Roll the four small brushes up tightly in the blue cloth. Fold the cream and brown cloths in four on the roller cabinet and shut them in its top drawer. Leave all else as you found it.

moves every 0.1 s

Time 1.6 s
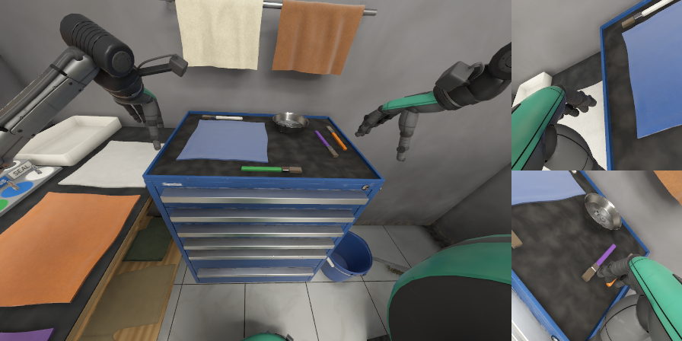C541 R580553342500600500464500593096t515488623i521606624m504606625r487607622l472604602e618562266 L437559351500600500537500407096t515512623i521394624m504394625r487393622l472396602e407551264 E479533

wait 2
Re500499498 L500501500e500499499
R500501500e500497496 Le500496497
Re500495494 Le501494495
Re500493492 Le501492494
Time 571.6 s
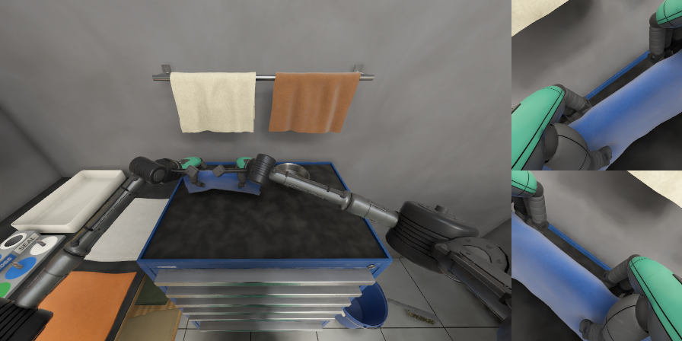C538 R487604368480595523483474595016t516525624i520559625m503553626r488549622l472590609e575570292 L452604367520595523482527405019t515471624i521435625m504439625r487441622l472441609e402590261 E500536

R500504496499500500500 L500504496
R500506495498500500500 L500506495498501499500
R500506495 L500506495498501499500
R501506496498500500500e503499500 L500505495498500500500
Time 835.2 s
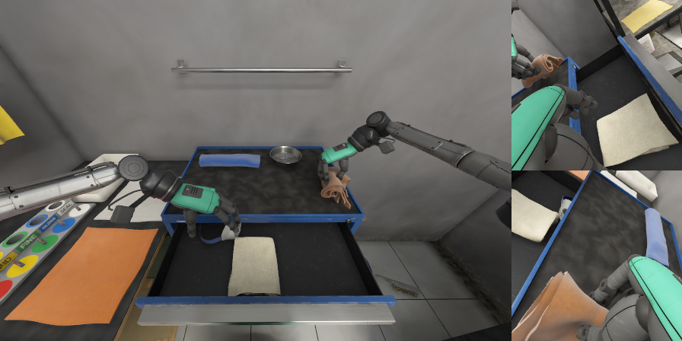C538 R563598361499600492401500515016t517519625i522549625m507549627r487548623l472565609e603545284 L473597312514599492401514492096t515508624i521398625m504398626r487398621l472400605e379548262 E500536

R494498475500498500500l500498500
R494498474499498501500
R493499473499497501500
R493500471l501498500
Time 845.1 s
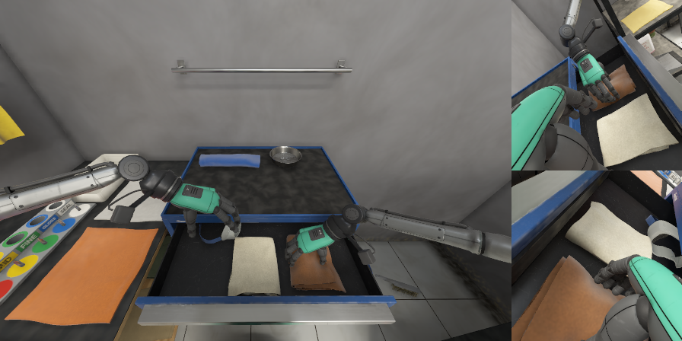C538 R540640313500600491400500500083t515496625i521593626m504595626r488591621l473590609e616558266 L473597312514599492401514492096t515508624i521398625m504398626r487398621l472400605e379548262 E500536

R501502499t500508501i500498500m500499500
R501502500t500506501i500499500l500501500
R501502500t500503500
R501502500t500502500i500501500
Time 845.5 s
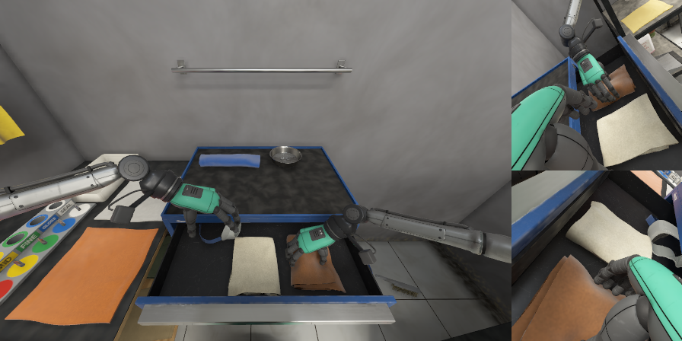C538 R541640313500600491400500500080t515498625i521593626m504594626r488591621l473591609e616558265 L473597312514599492401514492096t515508624i521398625m504398626r487398621l472400605e379548262 E500536

R502502499t500501500r500499500
hold
hold
R502502500
Rt500499500
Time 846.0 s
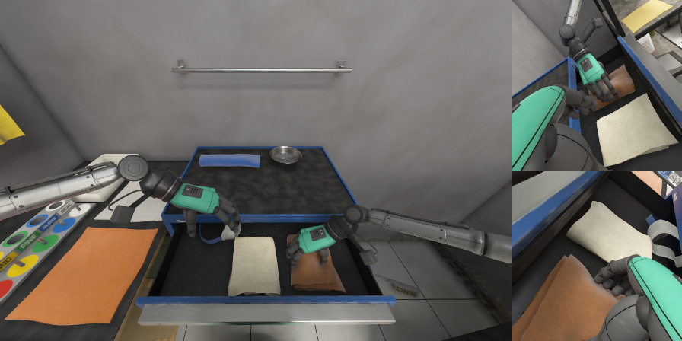C538 R541640313500600491400500500080t515499625i521594626m504594626r488590621l473591609e616558265 L473597312514599492401514492096t515508624i521398625m504398626r487398621l472400605e379548262 E500536

R502502499
R502502499
hold
R503502499
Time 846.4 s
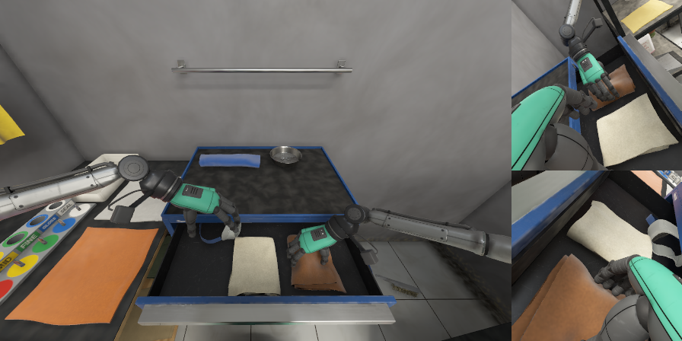C538 R542640313500600491400500500080t515499625i521594626m504594626r488590621l473591609e616558265 L473597312514599492401514492096t515508624i521398625m504398626r487398621l472400605e379548262 E500536

hold
hold
Ri500501500
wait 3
Rt500498500m500501500l500501500
Rt500496500i500503500m500503500r500505501l499505498
Rt500494500i500506500m500506500r500510500l499508496
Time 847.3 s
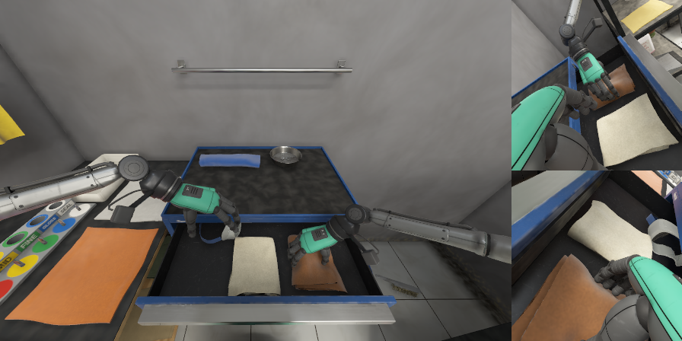C538 R542640313500600491400500500083t515497625i521596626m504595626r488591622l473592608e617558265 L473597312514599492401514492096t515508624i521398625m504398626r487398621l472400605e379548262 E500536

Rt500494499m500506500r500511500l500507497
Ri500504500l500507497
Rt500497499
R500502500
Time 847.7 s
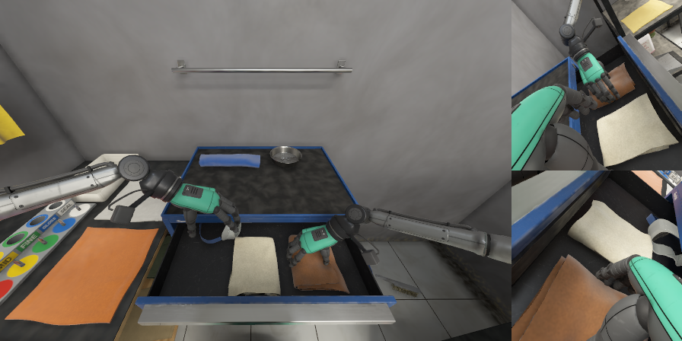C538 R542640313500600491400500500094t515492624i521601626m504601626r488602622l472600605e617558264 L473597312514599492401514492096t515508624i521398625m504398626r487398621l472400605e379548262 E500536

Rl500502499
hold
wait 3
R500498500
R501496499t499500500
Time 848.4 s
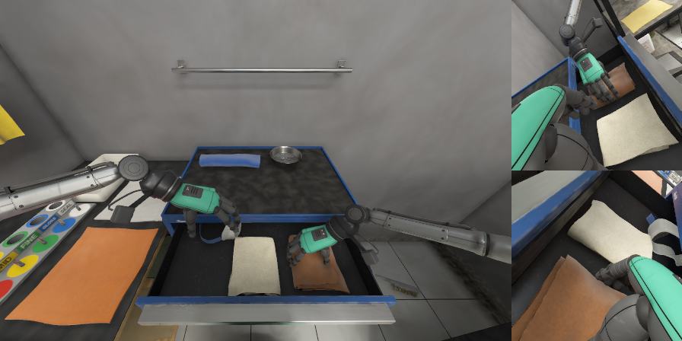C538 R542640313500600491400500500094t515491624i521600626m504601626r488602622l472602604e616558265 L473597312514599492401514492096t515508624i521398625m504398626r487398621l472400605e379548262 E500536

R501494499
R500493499
R500492500500501500500
R500492500
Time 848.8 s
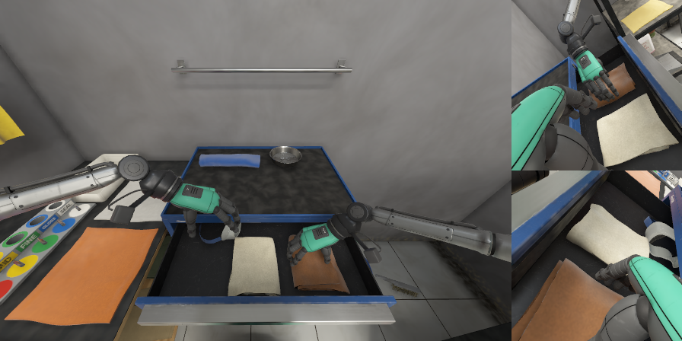C538 R542638313500600491400500501094t515491624i521600626m504601626r488602622l472602604e617557264 L473597312514599492401514492096t515508624i521398625m504398626r487398621l472400605e379548262 E500536

R500492500
R500490500t500501500
R501486500
R502481500500501501500
